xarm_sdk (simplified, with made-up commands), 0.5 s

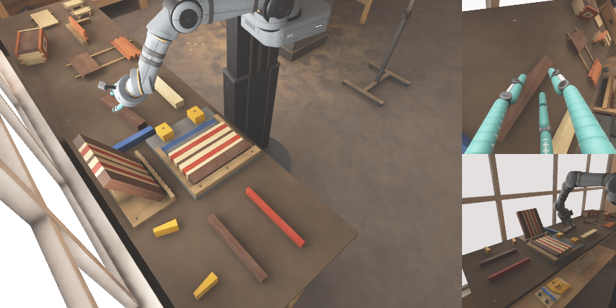R -75 -628 71, -69 -23 -69, -65 -22 73, 58. Base. Camera 916 -710 863, -54 32 -78, 51 86 0
arm.set_servo_cartesian([-74.7, -627.7, 71.4, 133.4, -0.2, -71.4])
arm.set_gripper_position(386)
base.move(0.0, 0.0, 0.0)

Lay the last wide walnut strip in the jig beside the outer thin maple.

arm.set_servo_cartesian([-75.5, -628.4, 41.7, 133.4, -0.2, -71.3])
base.move(0.0, 0.1, 0.0)
